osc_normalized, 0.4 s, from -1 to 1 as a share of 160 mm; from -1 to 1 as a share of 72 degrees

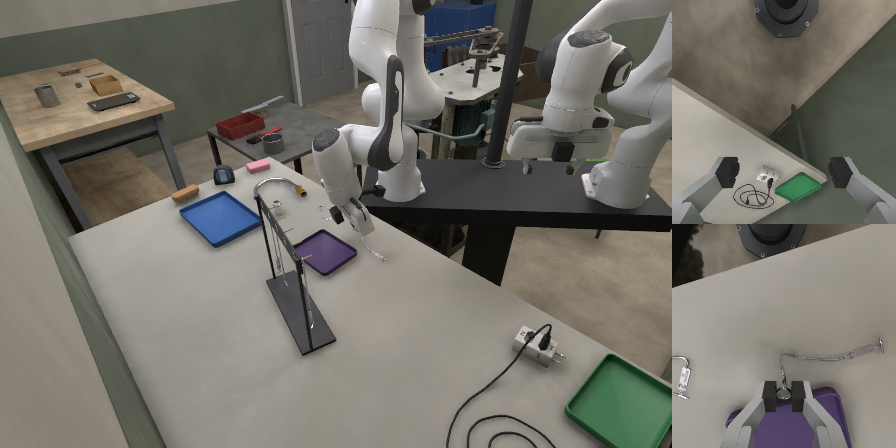R 422 -473 53, -13 20 -97, 83 56 0, 13. L 420 -15 235, 0 0 -100, 0 100 0, 80. Camera 1285 -354 696, -79 -16 -59, -15 99 -6

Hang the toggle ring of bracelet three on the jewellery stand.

[0.069, -0.002, 0.635, -0.153, -0.105, 0.001, 0.77, 0.000, 0.000, 0.000, 0.000, 0.000, 0.000, -1.00]
